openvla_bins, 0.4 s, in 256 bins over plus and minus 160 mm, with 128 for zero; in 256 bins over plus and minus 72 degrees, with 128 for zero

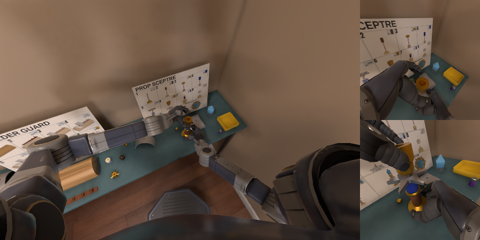R 45 81 845, -61 5 79, 53 -72 44, 28, tips 21 18 125, 18 78 125, 7 45 63, -10 42 56, -22 42 51. L 37 -4 719, 66 37 66, 6 84 -54, 81, tips 15 0 124, 24 -95 126, 6 -97 125, -10 -40 66, -21 -39 60. Base. Camera 1572, 0 -54 -84

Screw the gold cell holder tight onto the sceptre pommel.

128 128 128 128 128 128 35 128 128 128 128 128 128 128 128 128 128 128 128 128 128 128 128 128 129 121 90 116 134 128 121 128 128 137 128 128 139 128 128 128 128 128 128 128 128 128 128
